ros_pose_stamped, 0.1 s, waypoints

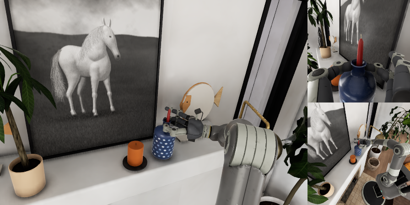R 341 -465 177, 100 9 2, 9 -100 0, 25, tips 0 -26 157, 30 94 176, 0 22 159, -30 95 176. Camera 172 304 598, 27 -88 -38, -94 -32 9
pose: {position: {x: 0.3412, y: -0.4652, z: 0.1770}, orientation: {x: -0.701, y: -0.030, z: -0.712, w: 0.034}}
gripper: {position: 0.0253}
thumb: {thumb_x: 0.0000, thumb_y: -0.0261, thumb_z: 0.1567}
index: {index_x: 0.0303, index_y: 0.0944, index_z: 0.1764}
middle: {middle_x: 0.0000, middle_y: 0.0225, middle_z: 0.1590}
ring: {ring_x: -0.0303, ring_y: 0.0949, ring_z: 0.1764}

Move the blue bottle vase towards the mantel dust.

pose: {position: {x: 0.3457, y: -0.4552, z: 0.1728}, orientation: {x: -0.704, y: -0.031, z: -0.708, w: 0.034}}
gripper: {position: 0.0110}
thumb: {thumb_x: 0.0000, thumb_y: -0.0103, thumb_z: 0.1481}
index: {index_x: 0.0303, index_y: 0.0944, index_z: 0.1763}
middle: {middle_x: 0.0000, middle_y: -0.0041, middle_z: 0.1447}
ring: {ring_x: -0.0303, ring_y: 0.0948, ring_z: 0.1765}
